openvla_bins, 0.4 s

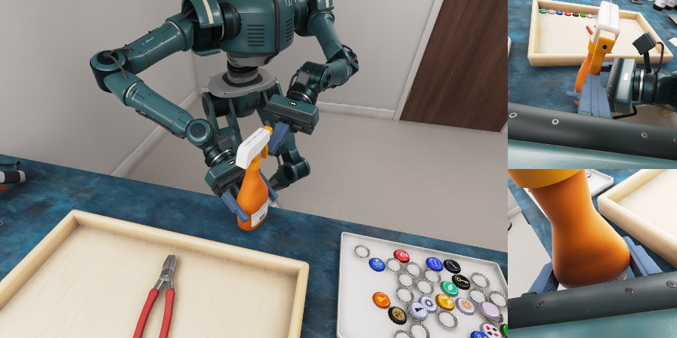R 10 79 625, 62 76 -19, -71 44 -55, 80. L 37 -43 613, -50 82 -28, -83 -36 42, 0. Camera 643, 0 -76 -64

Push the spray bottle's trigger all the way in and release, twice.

129 127 128 121 127 130 161 118 137 117 128 128 128 0
